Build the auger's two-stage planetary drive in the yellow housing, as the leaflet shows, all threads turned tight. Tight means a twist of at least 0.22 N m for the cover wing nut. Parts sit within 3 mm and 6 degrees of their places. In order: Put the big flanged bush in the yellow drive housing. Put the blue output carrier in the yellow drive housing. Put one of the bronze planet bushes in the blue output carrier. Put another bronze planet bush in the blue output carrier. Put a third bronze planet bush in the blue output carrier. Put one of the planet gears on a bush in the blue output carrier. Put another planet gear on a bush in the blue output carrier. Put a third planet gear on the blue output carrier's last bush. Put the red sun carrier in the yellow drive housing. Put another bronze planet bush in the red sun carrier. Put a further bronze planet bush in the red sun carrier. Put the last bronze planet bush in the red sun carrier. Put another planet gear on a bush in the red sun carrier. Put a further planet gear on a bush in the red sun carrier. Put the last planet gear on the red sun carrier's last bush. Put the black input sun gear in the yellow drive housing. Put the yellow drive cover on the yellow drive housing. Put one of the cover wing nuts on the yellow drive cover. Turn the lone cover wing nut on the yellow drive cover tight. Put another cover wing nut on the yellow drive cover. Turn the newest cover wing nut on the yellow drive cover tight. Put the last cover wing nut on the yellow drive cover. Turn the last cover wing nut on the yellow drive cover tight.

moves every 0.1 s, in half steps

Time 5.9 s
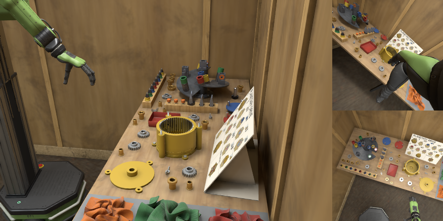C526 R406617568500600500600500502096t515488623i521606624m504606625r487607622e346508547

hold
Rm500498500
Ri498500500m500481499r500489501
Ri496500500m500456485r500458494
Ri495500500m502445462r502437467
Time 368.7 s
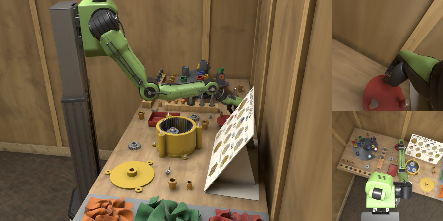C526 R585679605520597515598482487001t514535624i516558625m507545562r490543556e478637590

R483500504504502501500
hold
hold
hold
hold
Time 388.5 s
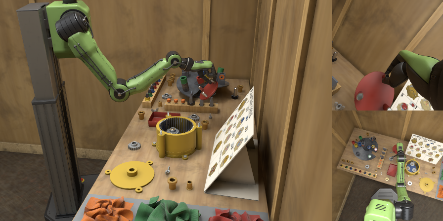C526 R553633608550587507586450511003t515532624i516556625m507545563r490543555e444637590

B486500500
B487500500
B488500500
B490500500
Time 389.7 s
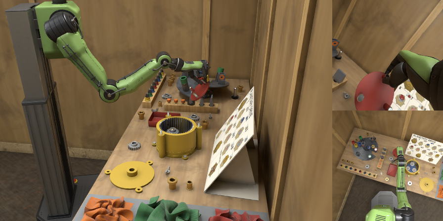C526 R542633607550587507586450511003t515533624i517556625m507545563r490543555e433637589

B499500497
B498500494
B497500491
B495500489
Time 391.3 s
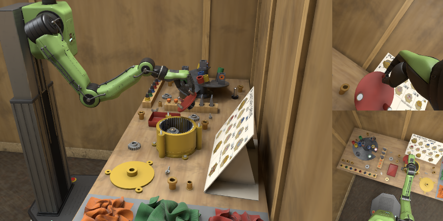C526 R525633573550587497586450494003t516532624i517556625m507545563r490543555e414637577

B491500478
B492500479
B492500481
R498492502 B493500483
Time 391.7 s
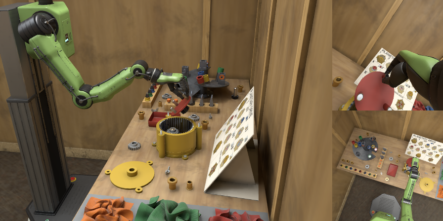C526 R518633563550587494586450489003t516532624i517556625m507545563r490543555e408637573

B494500486
B495500488
B496500490
B497500493
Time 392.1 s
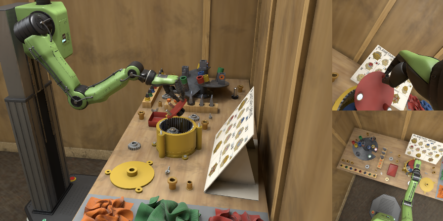C526 R513633558549587492585450486003t516532624i517556625m507545563r490543555e404637572

B498500496
hold
hold
hold
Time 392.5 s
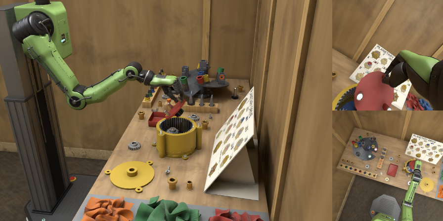C526 R512633556549587492585450485003t516532624i517556625m507545563r490543555e403637571

R498506502501500504500
R500522502501500508500
R502536502500500512500
R503544504502500512500
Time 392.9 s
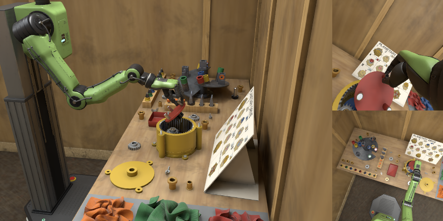C526 R513638556545589492588454485003t516532624i517556625m507545563r490543555e403637572

R503542504502500514500
R504538502502500514500
R504530501502500512500
R502528500502500512500
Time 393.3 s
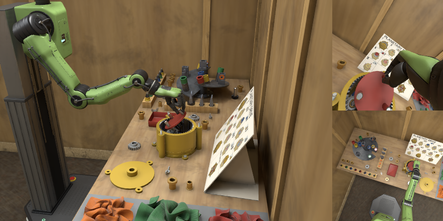C526 R514648557536593494592463485003t516532624i517556625m507545563r490543555e405636572

R500520500502500512500
R498512500502500514500
R498504500502500514500
R500500500502500514500
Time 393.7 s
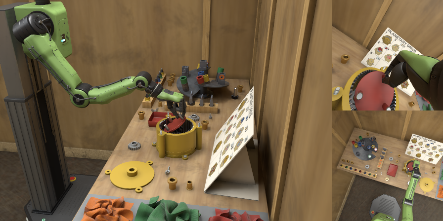C526 R514653557528596495595472484003t516532624i517556625m507545563r490543555e407634571

R500500502502500514500
R500498502502500512500
R498500502502500512500
R496502501502500512500
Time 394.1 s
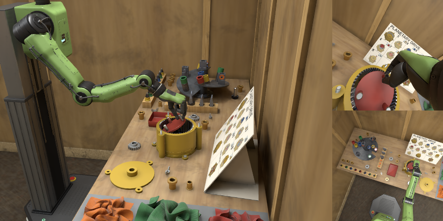C526 R514655557519598497597481484003t517532624i517556625m507545563r490543555e411631570

R498500502503500510500
R498500502501500508500
R496498501501500506500
hold
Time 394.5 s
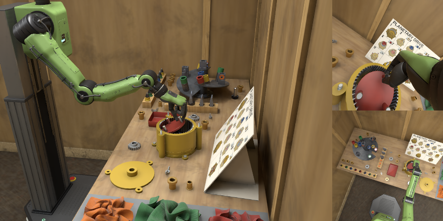C526 R514657557514599498598486484003t517532624i517556625m507545563r490543555e412630570

hold
hold
hold
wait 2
R498494500
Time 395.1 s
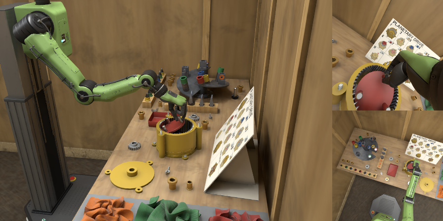C526 R513657557514599498598486483003t517532624i517556625m507545563r490543555e412630570

R498498500
R500502500
R498504500t504536482i504473487
R498504500
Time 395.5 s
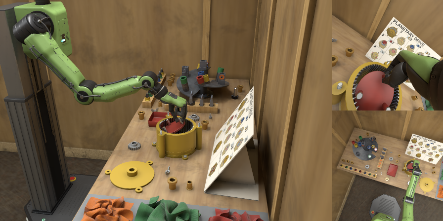C526 R514658556514599498598486483003t517533624i517556625m507545563r490543555e412630570

R498504502
R498502502
R498502502
R498504502
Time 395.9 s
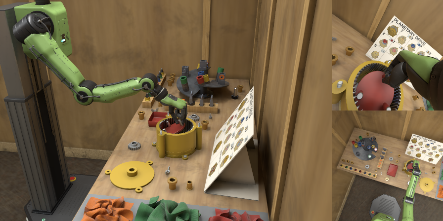C526 R514661556514599498598486483003t516533624i517557625m507545563r490543555e412631570

R500504500501500504500
R500504500
R500504500i505471486
R500504500501500504500
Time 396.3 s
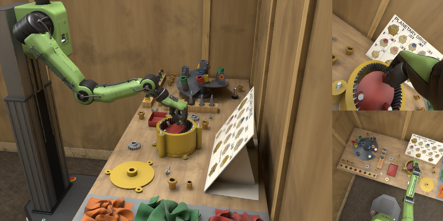C526 R515662557513599498598487483002t516534624i517557626m507545563r490543555e413630570

R500504498501500506500
R500506498
R498506498
R498506498499500504500
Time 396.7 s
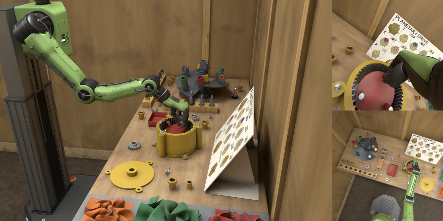C526 R515663556512599498598488483002t515535624i516558626m507545563r490543555e414629570

R500508498
R502508498
R500508498500500502500i506469484
R500508498500500500500
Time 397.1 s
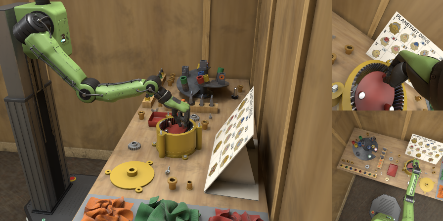C526 R516664556511599498598489483001t515535623i516558626m507545563r490543555e415628570

R500506500500500498500
R500506500
R500506500500500498500t506532484
R502504500
